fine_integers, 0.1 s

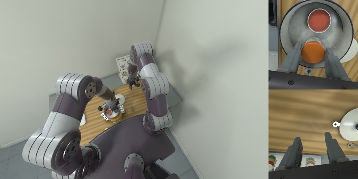R 447 -243 159, 0 0 -100, -23 97 0, 49. L 314 -14 170, 0 0 -100, 100 -3 0, 49. Base. Camera 4 -32 888, 47 -24 -85, -45 -89 0
44738,-24262,15942,3583,-31183,-7,4867,31441,-1386,16988,22562,21810,5,4916,0,0,0

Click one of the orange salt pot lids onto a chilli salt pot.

44756,-24272,15930,3583,-31181,2,4867,31450,-1418,16415,22558,21808,7,3988,7,-22,-4
